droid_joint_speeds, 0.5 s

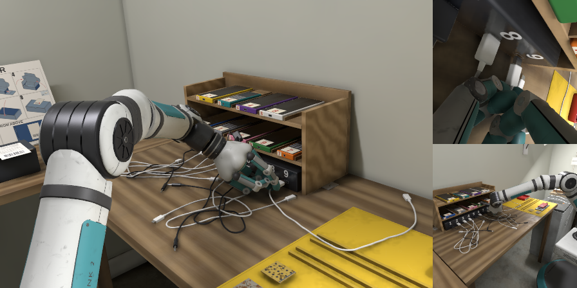R joints -48 31 79 -53 71 169, 629 346 19, 63 -43 -65, -32 -90 29, 4, tips 0 -4 143, -21 7 90, 7 11 148, 13 2 116, 11 -9 115. Torso joints 342. Base. Camera 103 -381 459, 45 83 -34, 86 -50 -7

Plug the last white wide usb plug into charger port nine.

[0.01, 0.00, 0.00, 0.00, -0.01, 0.00, 1.00, 0.000, 0.000, 0.000, 0.000, 0.000, 0.000, 0.000, 0.000, 0.000, 0.000, 0.000, 0.000, 0.000, 0.000, 0.000, 0.000, 0.000, 0.000, 0.000]
